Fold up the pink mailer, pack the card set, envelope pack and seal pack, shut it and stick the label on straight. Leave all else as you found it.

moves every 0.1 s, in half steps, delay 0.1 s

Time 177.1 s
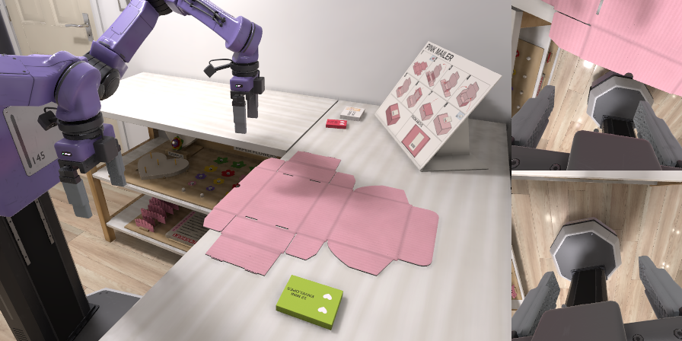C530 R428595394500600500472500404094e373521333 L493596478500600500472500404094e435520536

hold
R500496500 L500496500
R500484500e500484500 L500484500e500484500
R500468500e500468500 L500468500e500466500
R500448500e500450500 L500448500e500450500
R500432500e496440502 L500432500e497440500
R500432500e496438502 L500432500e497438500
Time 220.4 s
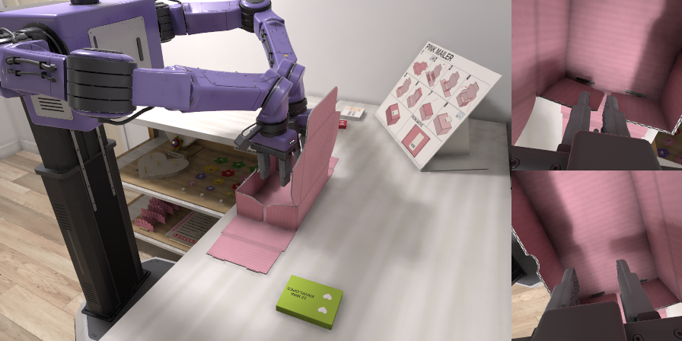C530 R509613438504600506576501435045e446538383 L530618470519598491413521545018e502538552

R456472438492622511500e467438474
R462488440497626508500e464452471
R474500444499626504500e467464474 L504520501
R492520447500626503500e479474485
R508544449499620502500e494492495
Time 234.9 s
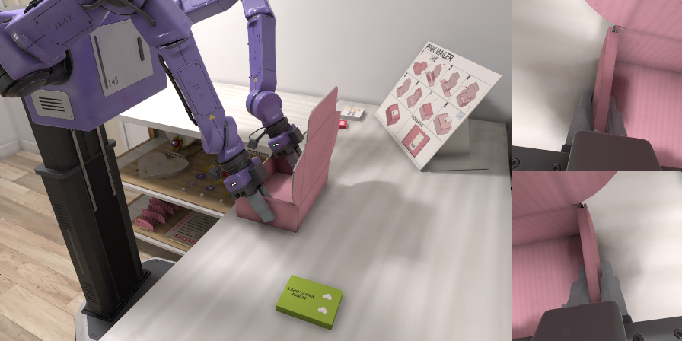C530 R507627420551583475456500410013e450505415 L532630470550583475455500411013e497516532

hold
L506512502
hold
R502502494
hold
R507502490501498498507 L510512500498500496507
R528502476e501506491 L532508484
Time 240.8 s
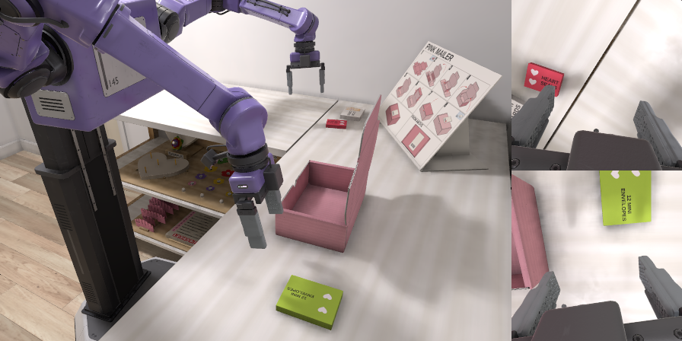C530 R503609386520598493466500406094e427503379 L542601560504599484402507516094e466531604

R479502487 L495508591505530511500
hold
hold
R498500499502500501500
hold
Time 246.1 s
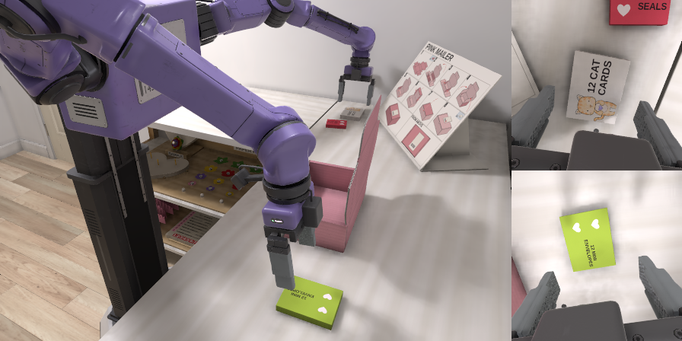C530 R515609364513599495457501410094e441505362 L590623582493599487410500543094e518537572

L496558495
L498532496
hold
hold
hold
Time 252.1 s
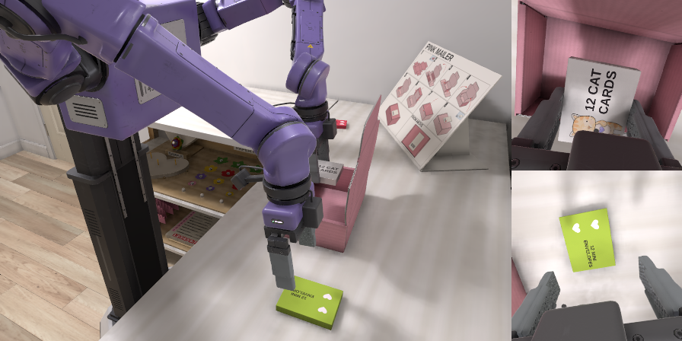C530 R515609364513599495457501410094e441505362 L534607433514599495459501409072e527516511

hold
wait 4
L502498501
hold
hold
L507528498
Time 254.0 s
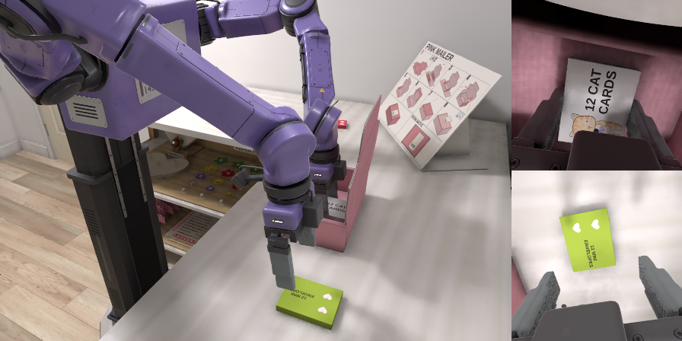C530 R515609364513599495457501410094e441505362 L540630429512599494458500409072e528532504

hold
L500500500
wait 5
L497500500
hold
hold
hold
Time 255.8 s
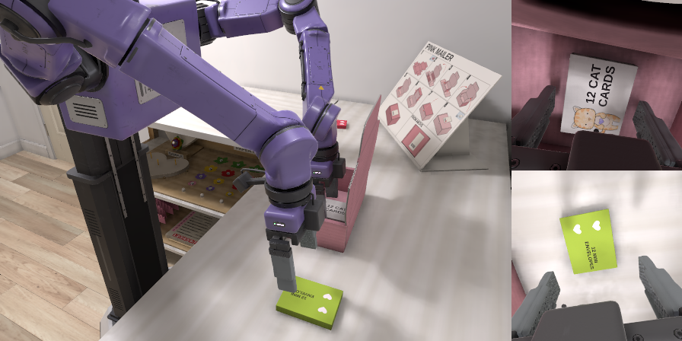C530 R516611364513599495457501410094e443506363 L539627429512599494458499409093e528529505

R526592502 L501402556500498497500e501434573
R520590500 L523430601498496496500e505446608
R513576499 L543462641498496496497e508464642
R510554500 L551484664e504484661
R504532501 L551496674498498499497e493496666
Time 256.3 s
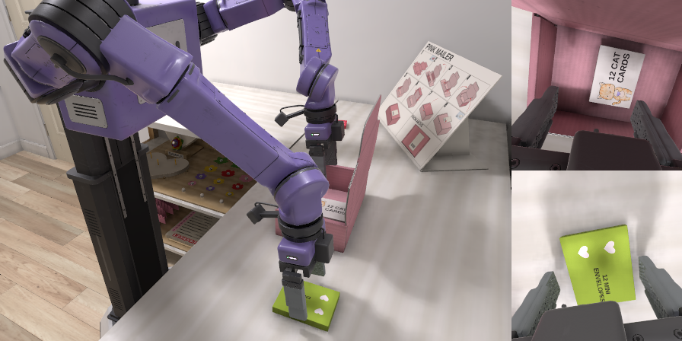C530 R521628364512599494457500410094e453516364 L540610440514599493459499409087e529518520

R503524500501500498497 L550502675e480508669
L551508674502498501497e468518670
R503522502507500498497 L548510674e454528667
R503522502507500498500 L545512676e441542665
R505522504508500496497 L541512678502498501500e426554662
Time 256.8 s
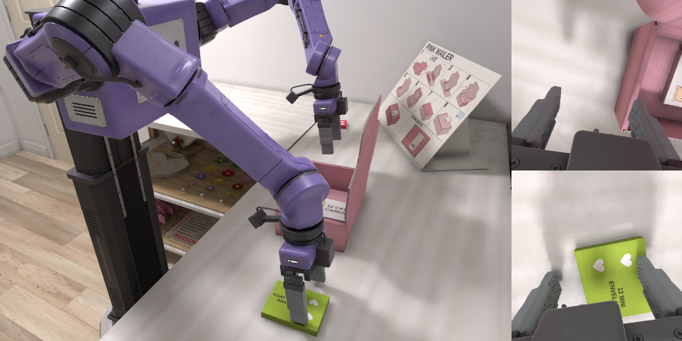C530 R521629364511599491457496410091e455517366 L549609473515598492460498408081e525519551

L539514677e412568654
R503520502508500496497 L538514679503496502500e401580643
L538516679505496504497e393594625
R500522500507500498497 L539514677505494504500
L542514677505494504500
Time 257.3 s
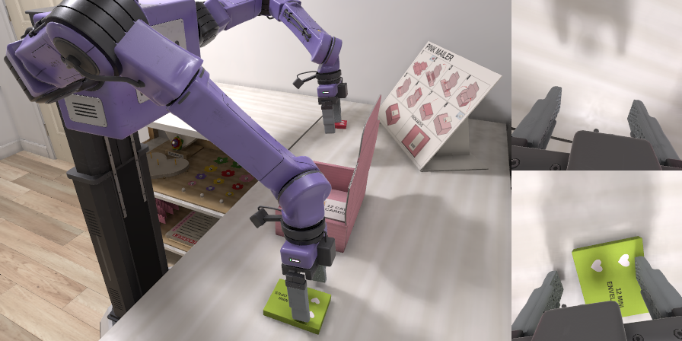C530 R521629364511599490457496410086e455517366 L557610507515599492462498408078e509531581

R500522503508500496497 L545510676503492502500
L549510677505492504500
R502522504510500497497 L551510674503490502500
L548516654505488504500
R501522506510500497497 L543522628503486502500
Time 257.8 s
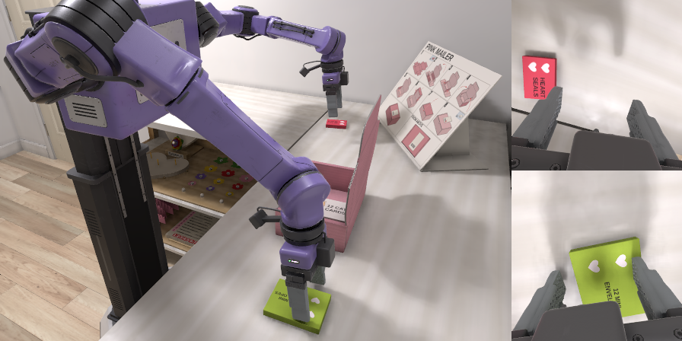C530 R521629363511599490457496410080e455517366 L565612540514599494466499406078e491549593

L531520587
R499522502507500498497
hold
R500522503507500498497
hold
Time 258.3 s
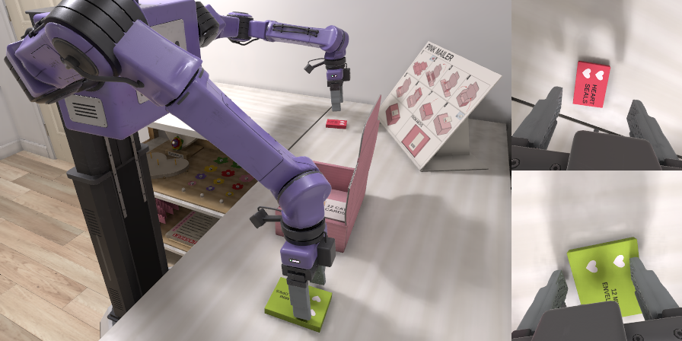C530 R521629364511599491457496410075e455517366 L570614557513599495472499404078e487553594

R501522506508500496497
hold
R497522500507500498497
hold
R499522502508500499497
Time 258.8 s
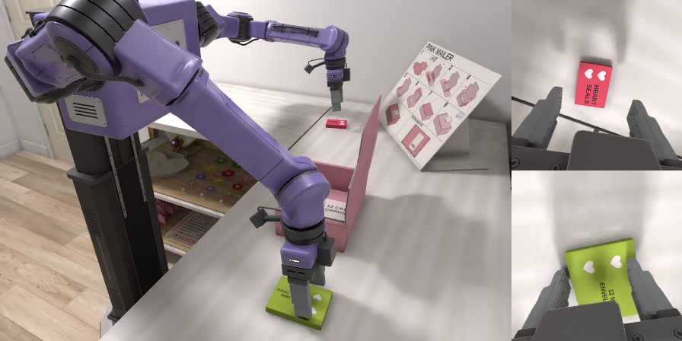C530 R522629364512599490457496410068e455517366 L570614558513599496472500404078e487553594

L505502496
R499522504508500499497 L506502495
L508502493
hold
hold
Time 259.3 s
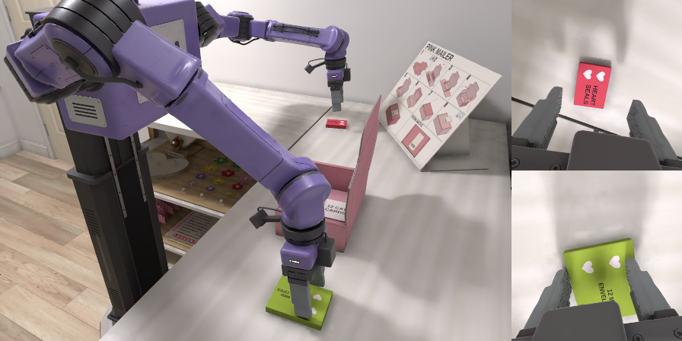C530 R521629364511599491457497410065e455517366 L570614557514599496472500404078e487552594

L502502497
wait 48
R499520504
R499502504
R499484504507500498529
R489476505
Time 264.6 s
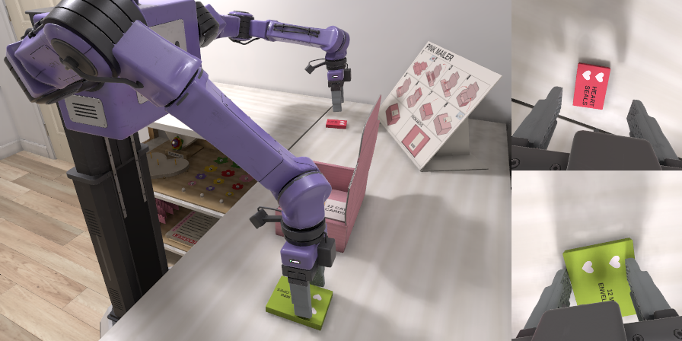C530 R521629364511599491457497410065e455517366 L570615557513599496472500404078e488552594

R480472503
R469476502504498498500
R466486502
R473494503
hold
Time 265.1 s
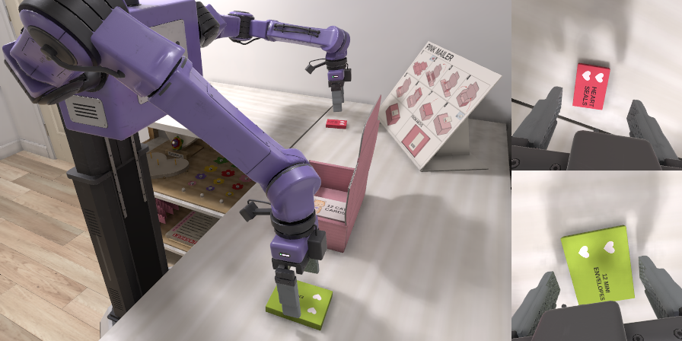C530 R517625364513599494458500409094e450513364 L571615557513599496472500404078e488552594

hold
hold
hold
R500500500
R501504498
R502520497e508518496
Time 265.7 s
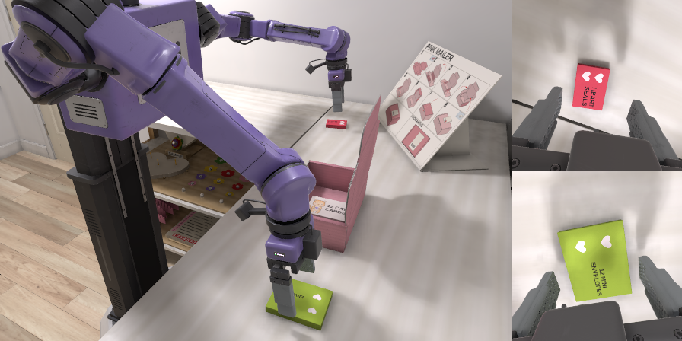C530 R516625364512599494458500409094e449512363 L571615557513599496472500404078e488552594

R505538496498500499500e514526498
R505544496
R505540496
hold
R501512498
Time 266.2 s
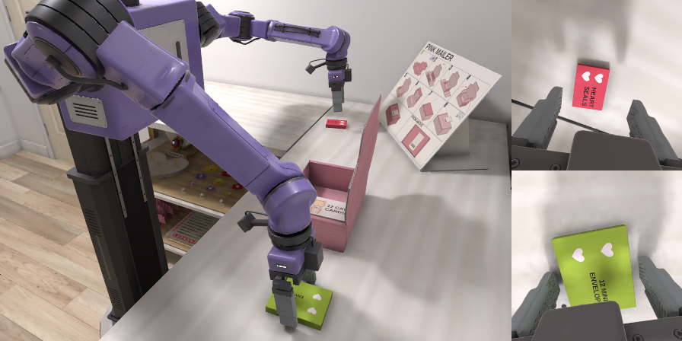C530 R517631364513599494458500409094e451516363 L571615557513599496472500404078e488552594

hold
R500502500500500500497
hold
R500500500500500500497
hold
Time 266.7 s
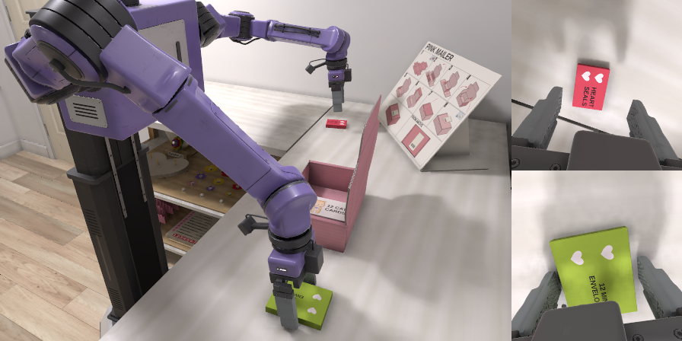C530 R517632364513599494458500409091e452517363 L571615557513599496472500404078e488552594

R500500500500500500497
hold
R500500500500500500497
hold
R500500500500500500497
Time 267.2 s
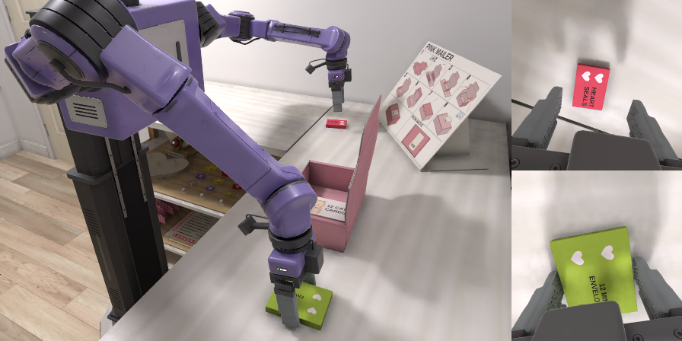C530 R517632364513599494458500409082e452517363 L571615557513599496472500404078e488552594

hold
R500500500500500500497
hold
R500500500500500500497
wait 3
R500482500
R500466500
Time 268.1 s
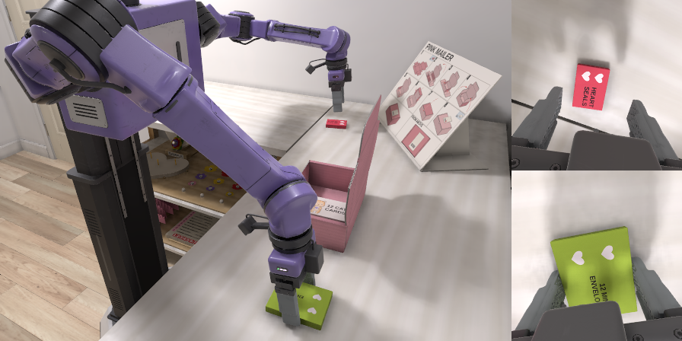C530 R517632364513599494458500409077e452517363 L571615557513599496472500404078e488552594

R500450500
R495442506
R487426538498498499500
R478414581e478422531
R480412622497498498500e490412555
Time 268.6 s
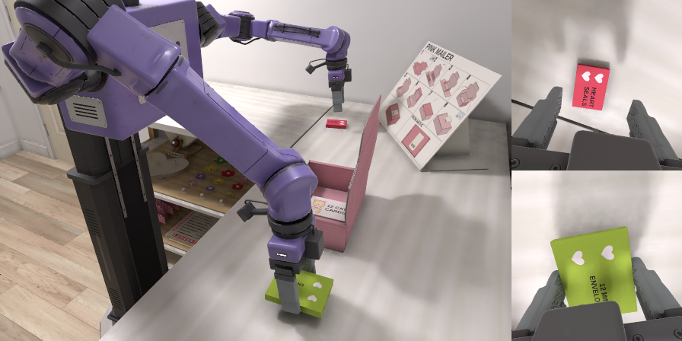C530 R517624365513599494458500409077e449511364 L571615557513599496472500404078e488552594

R489418651e505418571
R507434664e528434587
R526448670499502502500e545454595
R544462671e558476597
R558472671502504501500
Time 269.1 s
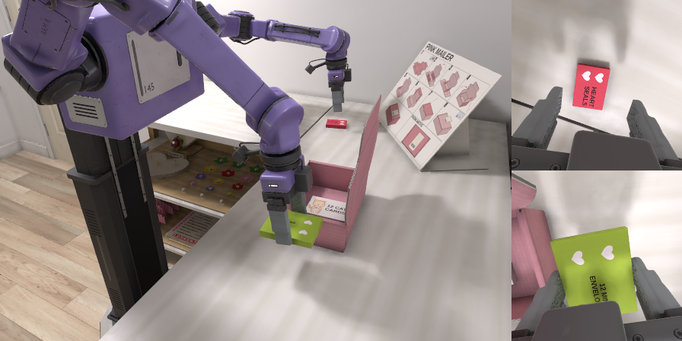C530 R516609391514599492459499409077e450497377 L571615557513599496472500404078e488552594

R570482668503502502500
R580490662
R580504641e569546582
R573512613504498501500e559552565
R553512573
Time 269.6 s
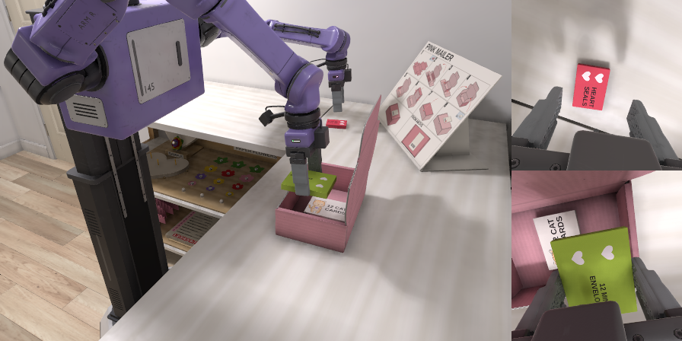C530 R529605422513599492457498410077e463498396 L571615557513599496472500404078e488552594

hold
hold
hold
hold
hold
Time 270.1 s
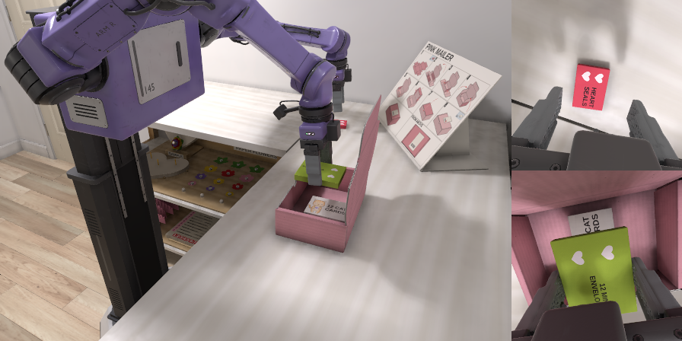C530 R535607431512599494458500409077e468504401 L571615557513599496472500404078e488552594

hold
hold
R505524496
R512548494
R517572490
R520580490
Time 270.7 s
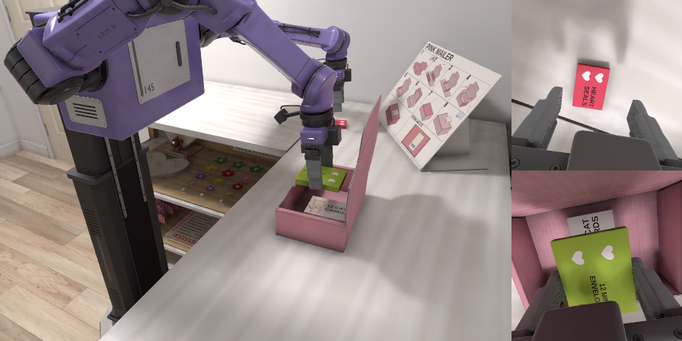C530 R536611430513599494458500409077e469505402 L571615557513599496472500404078e488552594

R520582490
R517576490e528560506
R513560492e522550504
R509542494e513534499
R505524496e507520500
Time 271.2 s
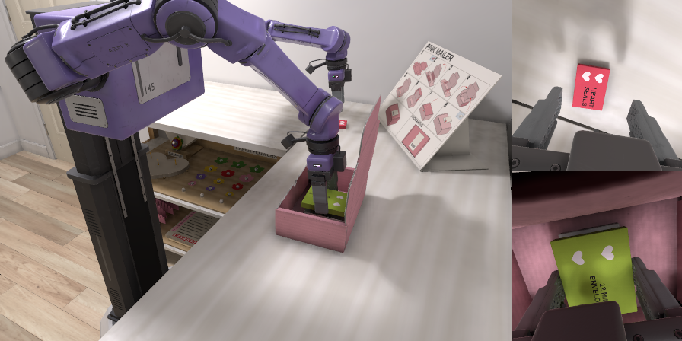C530 R540625429512599494458500409077e475516403 L571615557513599496472500404078e488552594

R503512500500500500517e503510500
hold
R500500500
hold
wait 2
R493470502 L496524505500498500500
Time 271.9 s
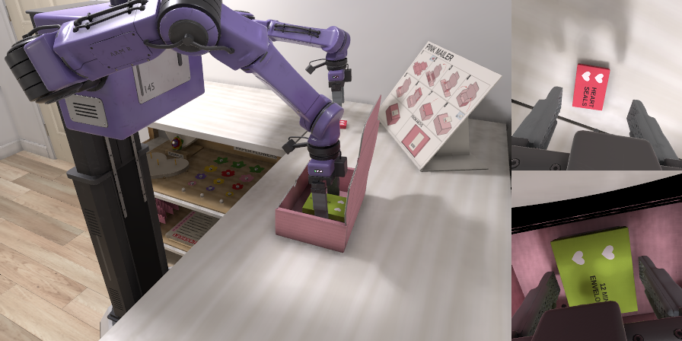C530 R540627429512599494458500409094e476519403 L571615557513599496472500404078e488552594

R488440506 L495548511
R481412509 L491562516500496500500
R480408510e468434489 L491558516
R484430508 L493540510
R490458503 L496522505
